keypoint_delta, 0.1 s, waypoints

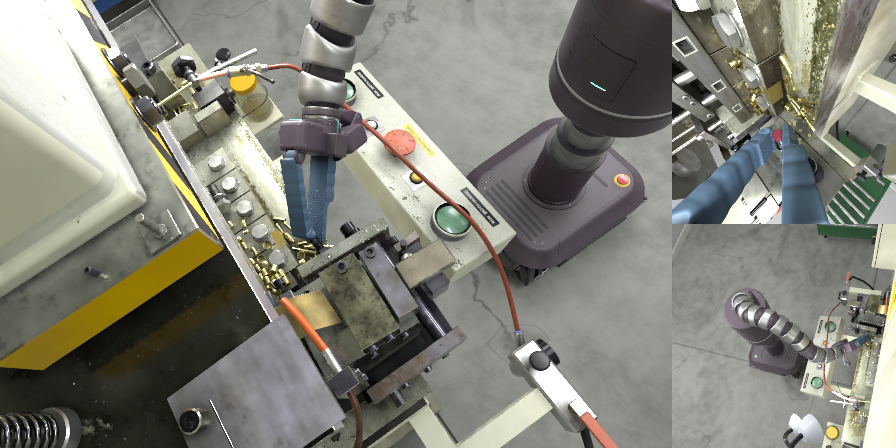R -155 703 254, -14 42 -90, 48 82 31, 15. Camera 1656, -15 92 36, 99 16 0

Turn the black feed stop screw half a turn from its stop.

R493485493520535514510508508
